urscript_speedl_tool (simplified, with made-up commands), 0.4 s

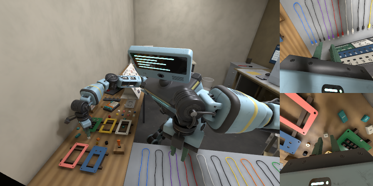R -342 601 602, 0 100 1, -64 -1 77, 26. L 131 394 292, 1 100 1, 79 0 -61, 26. Base. Camera 645, 0 46 89, 100 1 0

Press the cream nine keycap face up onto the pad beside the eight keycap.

right: speedl(in_tool([0.002, -0.001, 0.025, 0.00, 0.00, 0.04]), a=5)
right: rq_move(195)
left: speedl(in_tool([0.000, 0.000, 0.000, 0.00, 0.00, 0.00]), a=5)
left: rq_move(195)
set_base([0.000, 0.000, 0.000])
